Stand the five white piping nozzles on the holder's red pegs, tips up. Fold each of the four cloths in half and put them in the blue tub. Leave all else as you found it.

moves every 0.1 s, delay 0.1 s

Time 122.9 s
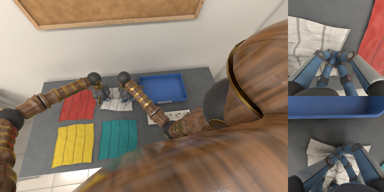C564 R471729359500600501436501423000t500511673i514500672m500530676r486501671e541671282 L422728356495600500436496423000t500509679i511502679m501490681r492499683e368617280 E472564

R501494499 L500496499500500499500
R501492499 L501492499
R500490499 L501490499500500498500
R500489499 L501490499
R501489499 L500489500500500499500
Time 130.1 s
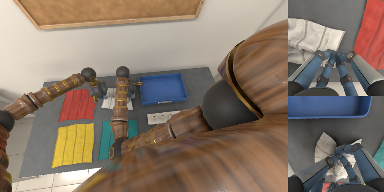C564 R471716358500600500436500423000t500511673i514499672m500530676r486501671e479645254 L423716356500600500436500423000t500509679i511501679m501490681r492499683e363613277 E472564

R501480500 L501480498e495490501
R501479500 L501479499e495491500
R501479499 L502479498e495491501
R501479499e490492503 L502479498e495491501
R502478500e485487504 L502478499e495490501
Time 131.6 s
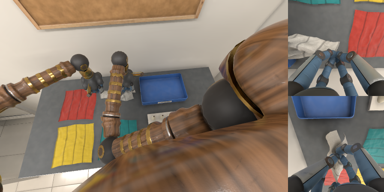C564 R471689359500600500436500423000t500511673i514499672m500530676r486501671e470637256 L423689354500600500436500423000t500509679i511501679m501490681r492499683e356600277 E472564

hold
hold
hold
L502499500
R502500500
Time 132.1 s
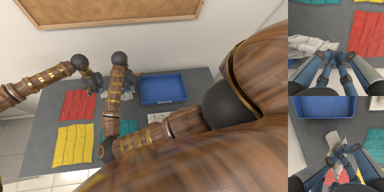C564 R471689359500600500436500423000t500511673i514499672m500530676r486501671e470637256 L423689354500600500436500423000t500509679i511501679m501490681r492499683e356600277 E472564

hold
hold
hold
hold
hold
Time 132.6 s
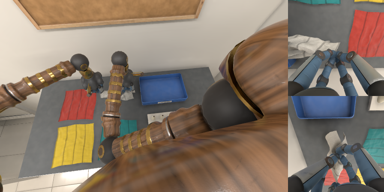C564 R472689359500600500436500423000t500511673i514499672m500530676r486501671e470637256 L423689354500600500436500423000t500509679i511501679m501490681r492499683e356600277 E472564

hold
R502497500501500500500 L502497500
R502495500 L503495501
R503492501502500501500 L503492502
R503489503504500501500 L503489503
R504486504505500501500 L504486504
R506484504505500501500e498498499 L506484505
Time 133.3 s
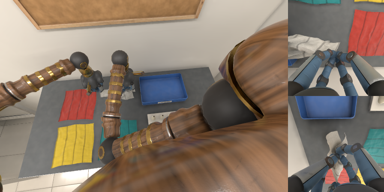C564 R472686360499600504436502423000t500511673i514499672m500530676r486501671e470637255 L424686355500600500436500423000t500509679i511501679m501490681r492499683e356599278 E472564

R508482505506500500500 L508482507
R509483506507500500500 L509482508
R512486507507500501500 L512486508
R515490508507500501500 L515490508e508493514
R520495509508500501500 L520494509
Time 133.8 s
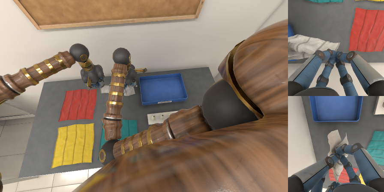C564 R476677363498599515436511424000t500511673i514499672m500530676r486501671e471638253 L428677359500600500436500423000t500509679i511501679m501490681r492499683e358595283 E472564

R524497510509500501500e512510497 L524496511
R529498512509500501500e512511499 L529497513
R531498513508500501500e513512502 L531497514
R532499513507500501500e513512506 L532498514
R532499513506500500500e511511510 L532499514
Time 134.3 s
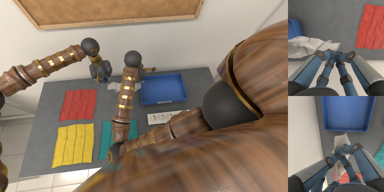C564 R489675370497595530436521426000t500511673i514499672m500530676r486501671e478644252 L441675366500600500436500423000t500509679i511501679m501490681r492499683e367594294 E472564

R531499512 L531499512
R530499511502501500500 L530499511
R530500509 L530499509
R532500507e506507520 L531499506e523500516
R532499504e506507519 L532499504e522499516
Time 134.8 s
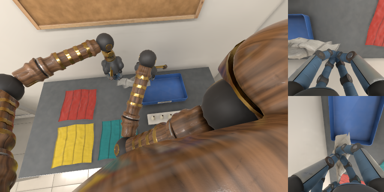C564 R505675377497593536435525428000t500511673i514499672m500530676r486501671e483649258 L457675372500600500436500423000t500509679i511501679m501490681r492499683e380595304 E472564

R532499502e508508517 L533499502e523500514
R533500500e510508516 L533499500e523502513
R533499499e510508516 L532499500e523502512
R532499499e511508516 L532500499e523502511
R531500499e514509515 L532500498e523502511
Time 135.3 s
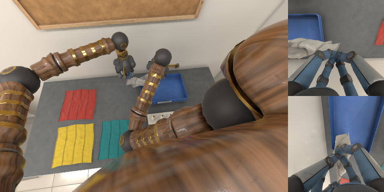C564 R522675378497593536435525428000t500511673i514499672m500530676r486501671e487653266 L474675374500600500436500423000t500509679i511501679m501490681r492499683e392594312 E472564

R532500498e528517513 L532499498e524501510
R533500498500500500500e536520512 L533499498e525501510
R535500497e541520510 L535500497e526501510
R536501497e537516510 L535501497
R534501495 L534501495
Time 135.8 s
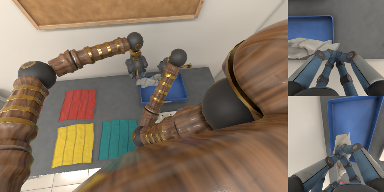C564 R540675378497593536436525428000t500511673i514499672m500530676r486501671e502662272 L492675373500600500436500423000t500509679i511501679m501490681r492499683e405595318 E472564

R531502493 L531502493
R525503490 L525503490
R520503487 L519503487
R515506485499500500500 L515506485
R512510484 L511510484
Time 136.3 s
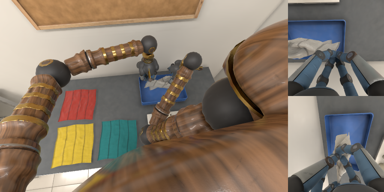C564 R555677374496593536436525428000t500511673i514499672m500530676r486501671e508665274 L507677370500600500436500423000t500509679i511501679m501490681r492499683e416597320 E472564

R509513485498500499500e501500490 L510513485e505506499
R508514486498500499500e508503488 L509513486
R508513488498500500500e509503488 L507513488
R506512489498500500500e508502490 L505513488
R504510491498500499500e506502491 L504510490
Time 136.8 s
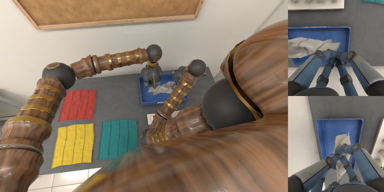C564 R561684367496594533436523427000t500511673i514499672m500530676r486501671e508665269 L513684363500600500436500423000t500509679i511501679m501490681r492499683e419601320 E472564

R503508492e505502493 L503509492
R502506493499500500500e504501495 L502506494
R501504495e504501497 L501503495
L501501497
hold
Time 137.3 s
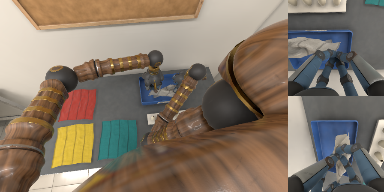C564 R563689364497595531436522426000t500511673i514499672m500530676r486501671e510665265 L515689359500600500436500423000t500509679i511501679m501490681r492499683e420603319 E472564

hold
hold
hold
hold
R499499497 L498499498
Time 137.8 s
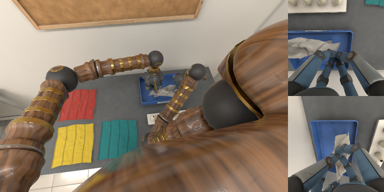C564 R563689364497595531436522426000t500511673i514499672m500530676r486501671e510665264 L515689359500600500436500423000t500509679i511501679m501490681r492499683e420604319 E472564

R498499497 L497499498
hold
L499499498
hold
hold
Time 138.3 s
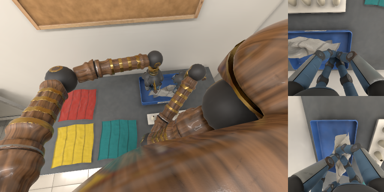C564 R562689363497595531436522426000t500511673i514499672m500530676r486501671e509665264 L514689359500600500436500423000t500509679i511501679m501490681r492499683e419604319 E472564

hold
hold
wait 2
R500500499 L500500498
R500502499499500500500 L500502498
R500504499 L500504498
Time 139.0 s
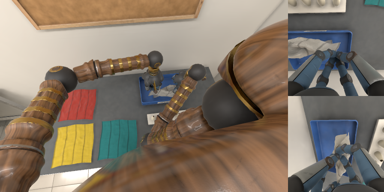C564 R562689363497595531436522426000t500511673i514499672m500530676r486501671e509665264 L514689359500600500436500423000t500509679i511501679m501490681r492499683e419604319 E472564

R499506499499500500500 L500506499
R499508499498500499500 L499508499
R499510499497500499500 L499510498
R500512499497500499500 L500512498
R500513500497500500500 L500513499
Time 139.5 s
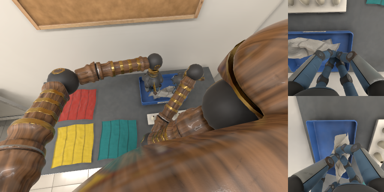C564 R562694364497596527436519425000t500511673i514499672m500530676r486501671e510665264 L514694359500600500436500423000t500509679i511501679m501490681r492499683e420606318 E472564

R500512501497500500500 L500513499
R500512502496500499500 L500513499
R500512504496500499500 L500513499
R499512505496500499500 L499512500e503503499
R498512505496500500500 L499511501e503501500
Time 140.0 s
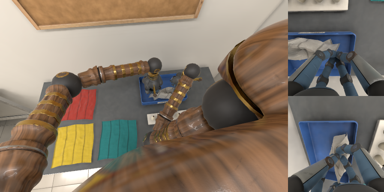C564 R562701365498598520436514424000t500511673i514499672m500530676r486501671e513666266 L514702359500600500436500423000t500509679i511501679m501490681r492499683e422610316 E472564

R498511506496500500500 L499510502
R499510507496500500500 L499510502
R499509508497500499500 L499509504
R498508508497500499500 L499509506
R498508509498500500500 L499508508
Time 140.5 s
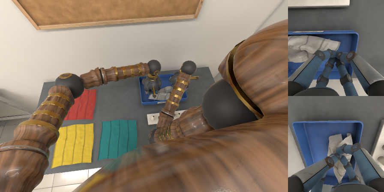C564 R562708370499599512436509423000t500511673i514499672m500530676r486501671e519668270 L514708361500600500436500423000t500509679i511501679m501490681r492499683e424611316 E472564

R499508510498500500500 L498508510
R499507511498500500500 L498507511
R499506511498500500500 L499506511
R499504510 L499505510
R498503507499500500500 L498503508
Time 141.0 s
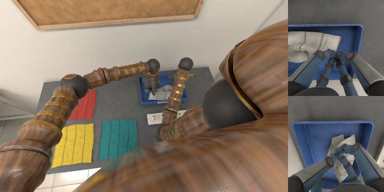C564 R561712376500600507436505423000t500511673i514499672m500530676r486501671e528670275 L513712368500600500436500423000t500509679i511501679m501490681r492499683e428613315 E472564

R498501504 L499501505
hold
hold
L499499499
L499499499
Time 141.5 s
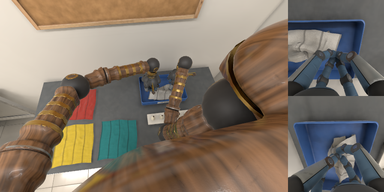C564 R561713378500600506436505423000t500511673i514499672m500530676r486501671e532671276 L513713370500600500436500423000t500509679i511501679m501490681r492499683e429613316 E472564

R500499499
R500499501 L499499501
R500499503499500500500 L498499504
R499500507498500500500 L498499508
R499501509497500500500 L498500510
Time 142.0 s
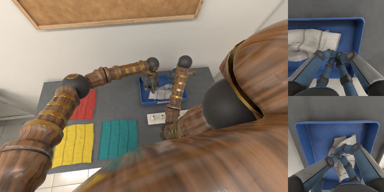C564 R561713379500600505436504423000t500511673i514499672m500530676r486501671e535671278 L513713371500600500436500423000t500509679i511501679m501490681r492499683e430613316 E472564

R499501509497500500500 L497501511e508496503
R500501509497500500500 L497501511e508496503
R500501509 L497501511e508498501
R500502508 L497503509e509499501
R499503508500500501500 L497503509
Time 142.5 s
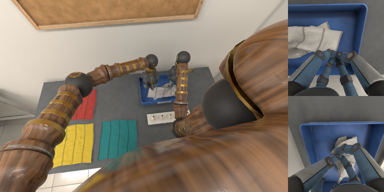C564 R560714385500600500436500423000t500511673i514499672m500530676r486501671e551672283 L511714378500600500436500423000t500509679i511501679m501490681r492499683e433611317 E472564

R499504508 L497504509
R500505507 L498506509
R500506507 L498507508
R500506506 L498506507
R499505504 L499505505
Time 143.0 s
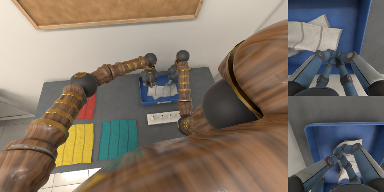C564 R560718390500600500436500423000t500511673i514499672m500530676r486501671e560670287 L510718384500600500436500423000t500509679i511501679m501490681r492499683e438611317 E472564

R499503502e503499504 L499503503
R500502501 L499501502
L499500500
hold
hold
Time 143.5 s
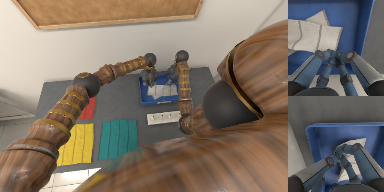C564 R560720391499600500436500423000t500511673i514499672m500530676r486501671e561670288 L510720385500600500436500423000t500509679i511501679m501490681r492499683e440612317 E472564

hold
R499497499 L500497498
R499491499e503492503 L500491498e503492501
R500484498e503483502 L499483499e503483500
R500477498e504478502 L499476499e503478500
R500472498e506478504 L499473498e501478501
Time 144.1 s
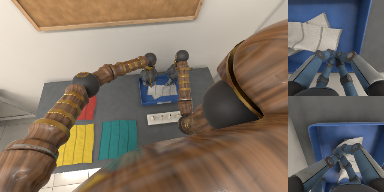C564 R560719391499600500436500423000t500511673i514499672m500530676r486501671e561670288 L510719385500600500436500423000t500509679i511501679m501490681r492499683e440612317 E472564

R499475498e506479504 L500475498e502479501
R500479499e505479503 L500479498e504480500
R500480499e504479503 L500480498e504480500
R500480498e504479502 L499480499e504481500
R500480498e504479502 L499480499e504481500
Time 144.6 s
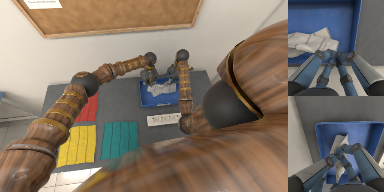C564 R560718391500600500436500423000t500511673i514499672m500530676r486501671e561670289 L510718385500600500436500423000t500509679i511501679m501490681r492499683e439611317 E472564

R499480498e504479502 L499480498e504481500
R499483498e502479502 L500482498e506481499
R500489498e501483501 L499489498e507486499
hold
hold
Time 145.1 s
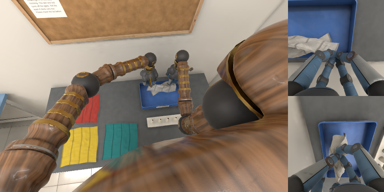C564 R560719391499600500436500423000t500511673i514499672m500530676r486501671e561670288 L510719385500600500436500423000t500509679i511501679m501490681r492499683e440612317 E472564

R499499499
hold
hold
hold
hold
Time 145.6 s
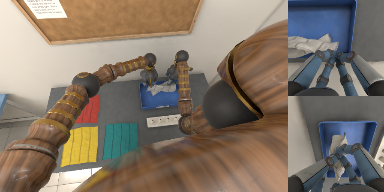C564 R560720391499600500436500423000t500511673i514499672m500530676r486501671e561670288 L510720385500600500436500423000t500509679i511501679m501490681r492499683e440612316 E472564

hold
hold
hold
hold
R500496497 L500496497
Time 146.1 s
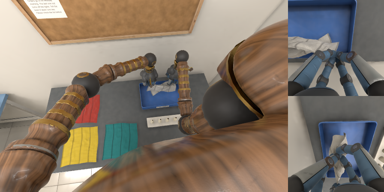C564 R560720391499600500436500423000t500511673i514499672m500530676r486501671e561670288 L510719385500600500436500423000t500509679i511501679m501490681r492499683e440612317 E472564

R500494495501500500500 L501494496
R500491493502500500500 L501491494
R500488491503500500500 L501488491
R500484488503500500500 L500484490
R499481486503500500500 L500481488
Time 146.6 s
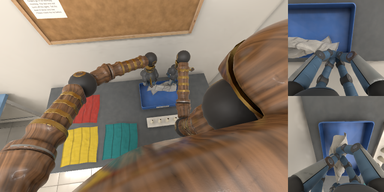C564 R560715389499600504436502423000t500511673i514499672m500530676r486501671e556671285 L511715383500600500436500423000t500509679i511501679m501490681r492499683e437611317 E472564

R498480485504500500500 L499479487
R496479483505500500500 L498479485e485492502
R493480483504500499500 L494480485
R490482483504500499500 L492481485
R485486485504500500500e471496487 L487486486
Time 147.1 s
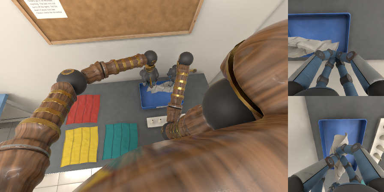C564 R559705381499599512436508424000t500511673i514499672m500530676r486501671e537671279 L509705376500600501436501423000t500509679i511501679m501490681r492499683e428608318 E472564

R480490486504500500500e472495485 L482491487
R475493485503500500500e470494483 L476494487
R470495484503500500500e468492481 L471494485
R467496483503500499500 L467495484
R465496483502500499500 L464497483e465500488
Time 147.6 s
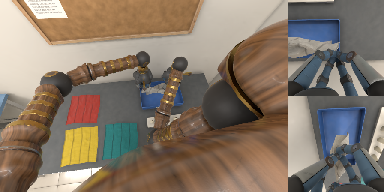C564 R546701374498598519436513424000t500511673i514499672m500530676r486500671e518668269 L497701369500600501436501423000t500509679i511501679m501490681r492499683e413607315 E472564

R465497482501500500500 L465498482e466499487
R466498483 L466498483e468500486
R468500483e475487479 L468499484e469501485
R469500484e466481481 L468499484e470500484
R468499484e469481481 L468499484e471499484
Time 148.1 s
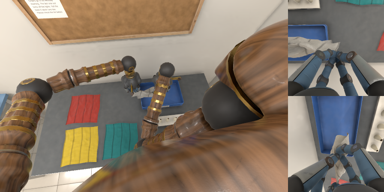C564 R528700366498598520436515424000t500511673i514499672m500530676r486500671e502661256 L479700361500600501436501423000t500509679i511501679m501490681r492499683e394608307 E472564

R468499484 L468500484e472499483
R468500483 L469501483e473499482
R469500484 L469500483e474499481
R469501484 L469500484e474497481
R470501484e488486479 L470500484
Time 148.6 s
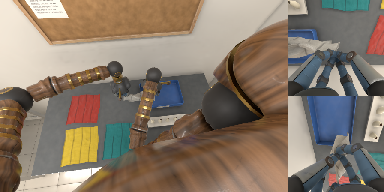C564 R511700358499598520436515425000t500511673i514499672m500530676r486500671e491652244 L462700353500600501436501423000t500509679i511501679m501490681r492499683e379607297 E472564

R470501484e477477480 L471501484
R471501484e474474481 L471501485
R471501484e484479482 L471502485
R472502484e493485482 L473503484
R475506483e490483484 L475505482
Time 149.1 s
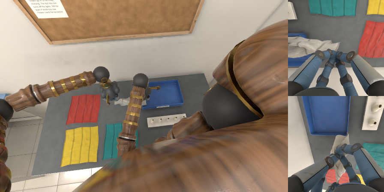C564 R495701349499598520436515424000t500511673i514499672m500530676r486500671e482640233 L446701345500600501436501423000t500509679i511501679m501490681r492499683e366606286 E472564

R477509481498500500500e480474487 L476508481
R479510481497500500500e481476490 L479511481
R480512481497500500500e491485491 L481512482
R483513482497500500500e497492492 L484513482
R487512484497500500500e498493494 L487511483
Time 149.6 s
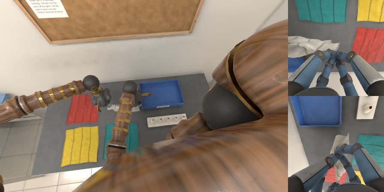C564 R482707340499599516436512424000t500511673i514499672m500530676r486500671e476629225 L433707335500600500436501423000t500509679i511501679m501490681r492499683e357606274 E472564

R489511486497500500500e497494497 L489510486
R491509488497500500500e490488499 L491509488
R493508490e486485501 L493508490
R494506492498500500500e487486501 L494506491
R496504494e492492502 L496504493
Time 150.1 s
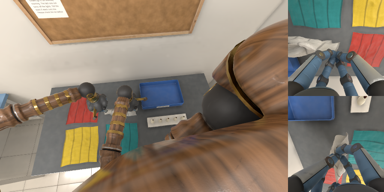C564 R476713333499599512436508424000t500511673i514499672m500530676r486500671e473624222 L427712328500600500436500423000t500509679i511501679m501490681r492499683e352607266 E472564

R499502496e496496501 L498502496
R501501498
hold
hold
hold
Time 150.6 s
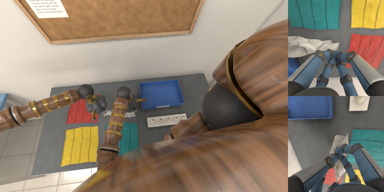C564 R475713332499599511436508423000t500511673i514499672m500530676r486500671e471621222 L426713327500600500436500423000t500509679i511501679m501490681r492499683e352607264 E472564

hold
R503500500 L502500500
L503500500
hold
hold
hold
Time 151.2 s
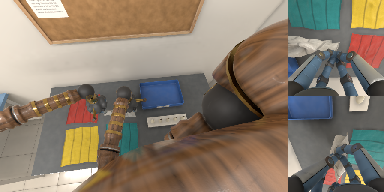C564 R475714332499599511436508423000t500511673i514499672m500530676r486500671e471621222 L426714327500600500436500423000t500509679i511501679m501490681r492499683e352607264 E472564

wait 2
R501503502499500500500 L501502501
R501507504 L501507504
R501513507498500500500 L501513507
R501518510 L500518510
R500520513498500500500 L501520512
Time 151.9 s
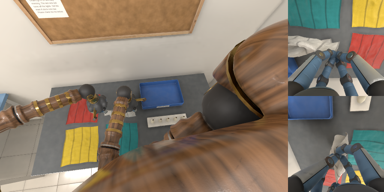C564 R475717334500600509436507423000t500511673i514499672m500530676r486500671e470624226 L426717329500600500436500423000t500509679i511501679m501490681r492499683e353609266 E472564

R500520514498500501500 L500520513
R500519515498500501500 L500519515
R500519516498500500500e497510526 L500518516
R499518517e497509526 L499518516
R500518518499500500500e499510525 L500518517
